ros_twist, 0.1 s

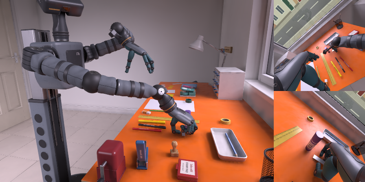R 645 -53 -2, -1 7 -100, 100 8 0, 12, tips 17 28 107, 18 66 107, 6 43 74, -10 40 66, -22 39 59. L 428 45 259, 0 0 -100, -100 0 0, 96, tips 15 12 123, 21 -106 124, 4 -106 125, -13 -107 122, -28 -104 102. Camera 659 -783 371, -27 93 -24, 96 27 -3

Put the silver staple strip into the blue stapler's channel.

right_twist: {linear: {x: -0.001, y: -0.006, z: -0.006}, angular: {x: 0.00, y: 0.00, z: 0.00}}
right_gripper: {position: 0.012}
right_thumb: {thumb_x: 0.000, thumb_y: 0.000, thumb_z: 0.000}
right_index: {index_x: 0.000, index_y: 0.000, index_z: 0.000}
right_middle: {middle_x: 0.000, middle_y: 0.000, middle_z: 0.000}
right_ring: {ring_x: 0.000, ring_y: 0.000, ring_z: 0.000}
right_little: {little_x: 0.000, little_y: 0.000, little_z: 0.000}
left_twist: {linear: {x: 0.000, y: 0.000, z: 0.000}, angular: {x: 0.00, y: 0.00, z: 0.00}}
left_gripper: {position: 0.096}
left_thumb: {thumb_x: 0.000, thumb_y: 0.000, thumb_z: 0.000}
left_index: {index_x: 0.000, index_y: 0.000, index_z: 0.000}
left_middle: {middle_x: 0.000, middle_y: 0.000, middle_z: 0.000}
left_ring: {ring_x: 0.000, ring_y: 0.000, ring_z: 0.000}
left_little: {little_x: 0.000, little_y: 0.000, little_z: 0.000}
